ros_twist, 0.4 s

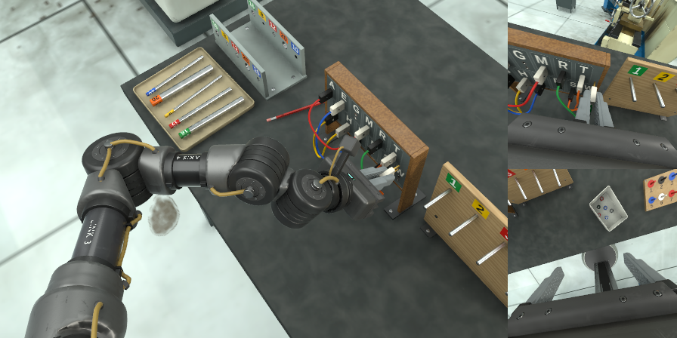R 457 10 392, 0 0 -100, 0 -100 0, 110. L 610 403 190, 83 6 -55, 7 -100 0, 9. Base. Camera 271 56 1037, 15 49 -86, 87 -48 -12

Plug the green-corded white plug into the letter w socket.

right_twist: {linear: {x: 0.000, y: 0.000, z: 0.000}, angular: {x: 0.00, y: 0.00, z: 0.00}}
right_gripper: {position: 0.110}
left_twist: {linear: {x: -0.001, y: 0.010, z: -0.128}, angular: {x: 0.00, y: 0.00, z: 0.00}}
left_gripper: {position: 0.000}
cmd_vel: {linear: {x: 0.000, y: 0.000}, angular: {z: 0.000}}
